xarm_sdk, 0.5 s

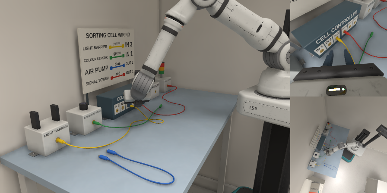R 417 -487 77, -34 -70 -63, -90 44 0, 34. Base. Camera 1032 271 406, -65 -71 -29, -74 67 -1
arm.set_servo_cartesian([417.1, -487.3, 77.3, -179.8, -50.9, -116.4])
arm.set_gripper_position(262)
base.move(0.0, 0.0, 0.0)

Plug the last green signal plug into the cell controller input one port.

arm.set_servo_cartesian([290.0, -501.3, 72.2, -179.9, -50.3, -143.2])
base.move(0.1, 0.0, 0.0)
